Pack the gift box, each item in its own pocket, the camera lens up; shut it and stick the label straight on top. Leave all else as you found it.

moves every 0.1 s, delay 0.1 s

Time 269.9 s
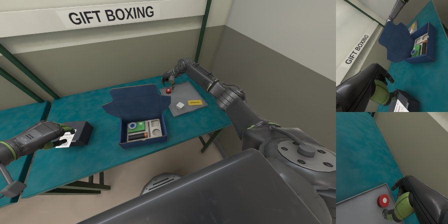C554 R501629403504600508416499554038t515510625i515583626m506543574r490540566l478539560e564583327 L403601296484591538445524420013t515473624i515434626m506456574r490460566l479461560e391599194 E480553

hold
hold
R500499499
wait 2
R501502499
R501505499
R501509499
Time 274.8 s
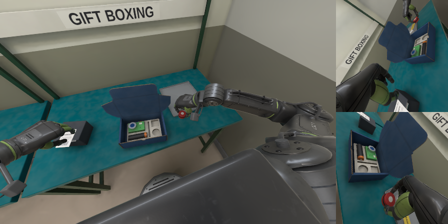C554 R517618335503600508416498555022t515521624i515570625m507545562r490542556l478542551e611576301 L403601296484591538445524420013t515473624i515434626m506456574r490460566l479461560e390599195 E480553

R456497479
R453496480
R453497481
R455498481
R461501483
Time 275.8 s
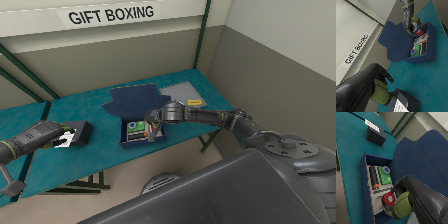C554 R484625320504600508416499555022t515521624i515570625m507545562r490542556l478542551e575601313 L403601296484591538445524420013t515473624i515434626m506456574r490460566l479461560e391599195 E480553

R501514499
R501506500
hold
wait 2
R501500499t500513497r500501499
R501502499
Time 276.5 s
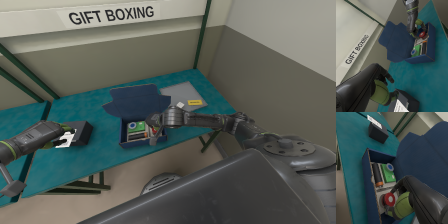C554 R484631320503600508416499555022t515521624i515570625m507545562r490542556l478542551e577603310 L403601296484591538445524420013t515473624i515434626m506456574r490460566l479461560e391599195 E480553

R501503500499500500500
R500504500
R500505500
R501505499500501500500
R502504500
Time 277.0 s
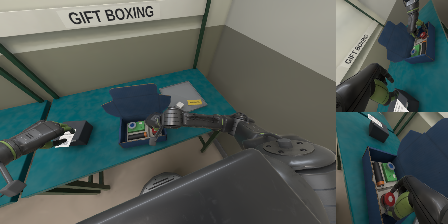C554 R484633320504600507416499555022t515521624i515570625m507545562r490543555l478542551e577603309 L403601296484591538445524420013t515473624i515434626m506456574r490460566l479461560e391599195 E480553

R501504499
R501505499
R501505500
R501503500
R501502500
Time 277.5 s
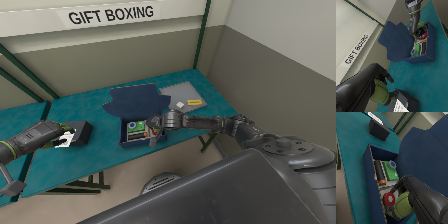C554 R484636320504600507417499555022t515521624i515570625m507545562r490543555l478542551e578604308 L403601296484591538445524420013t515473624i515434626m506456574r490460566l479461560e391599195 E480553

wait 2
Rt500510498i501490498
Rt500503500i500497500
Rt500499500i500501500
Rt500497500i500503500
Rt500496500i500505500
hold
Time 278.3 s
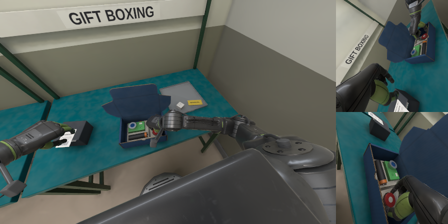C554 R484636320503600507417499555025t514518624i515571625m507545562r490543555l478542551e578604308 L403601296484591538445524420013t515473624i515434626m506456574r490460566l479461560e391599195 E480553

Ri500505500
hold
Ri500504500
Rt501498499i500503500
R500499500
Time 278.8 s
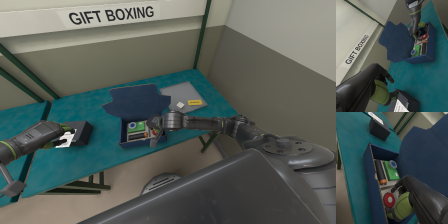C554 R484636320504600507417499555030t514515624i515575625m507545562r490543555l478542551e578604308 L403601296484591538445524420013t515473624i515434626m506456574r490460566l479461560e391599195 E480553

R500493500
R500485500t500502500
R499477500m500499505r500499502l500499501
R499471500m500499506r500498506l501498505e491490514
R500469501t500501501m500500506r500499505l500498504e491488515
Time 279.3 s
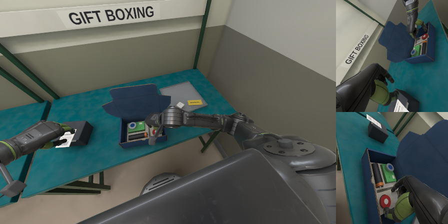C554 R483629320504600507417499555030t515516624i515577625m507545565r490542557l478541551e576603310 L403601296484591538445524420013t515473624i515434626m506456574r490460566l479461560e391599195 E480553

R504471502500500499500t500494501i500506501m500500506r500499507l501498506
R517480507501501498500i500506500m500500505
R531491512503501496500m500499505r500499504l501499504
R541499516504502495500r500500502
R545501517504502495500
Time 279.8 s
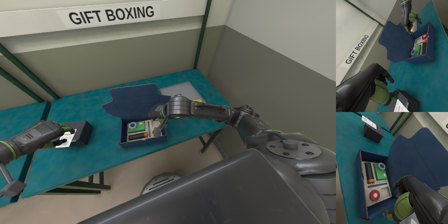C554 R492619324508599510417501556038t515511625i515583625m507544574r490540565l479539559e579596314 L403601296484591538445524420013t515473624i515434626m506456574r490460566l479461560e391599195 E480553

R546502518504502495500r500500501
R545502519504502495500
R543502522504503495500
R539502526504503495500
R533502532504502495500
